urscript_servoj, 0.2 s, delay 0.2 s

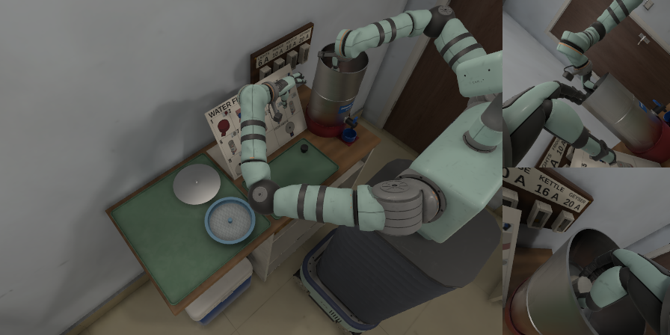R joints 96 49 -82 98 115 -129 167, 522 -173 1115, 0 0 -100, 58 -81 0, 25, tips 13 22 104, 18 58 105, 4 59 105. L joints 59 46 -36 86 143 -69 -36, 509 61 1154, 2 -57 -82, -3 82 -57, 81, tips 13 11 103, 18 -89 104, 4 -89 105. Torso joints 325. Base. Camera 31 680 1870, 41 -37 -83, -67 -75 0
servoj([1.6780, 0.8639, -1.4364, 1.7191, 2.0142, -2.2454, 2.9073]) # right
rq_move(177) # right
set_thumb([0.013, 0.022, 0.104]) # right
set_index([0.018, 0.058, 0.105]) # right
set_middle([0.004, 0.059, 0.105]) # right
servoj([1.0325, 0.8095, -0.6323, 1.5090, 2.4879, -1.2090, -0.6221]) # left
rq_move(0) # left
set_thumb([0.013, 0.011, 0.103]) # left
set_index([0.018, -0.089, 0.104]) # left
set_middle([0.004, -0.089, 0.105]) # left
set_torso([0.325])
set_base([0.000, 0.000, 0.0000])

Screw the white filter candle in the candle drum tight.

servoj([1.3771, 1.0130, -1.0808, 1.9207, 1.5932, -1.8988, 2.0235]) # right
rq_move(153) # right
set_thumb([0.012, 0.017, 0.104]) # right
set_index([0.018, 0.062, 0.105]) # right
set_middle([0.003, 0.064, 0.105]) # right
servoj([1.0364, 0.8114, -0.6315, 1.5094, 2.4898, -1.2101, -0.6188]) # left
set_middle([0.003, -0.089, 0.106]) # left
set_torso([0.323])
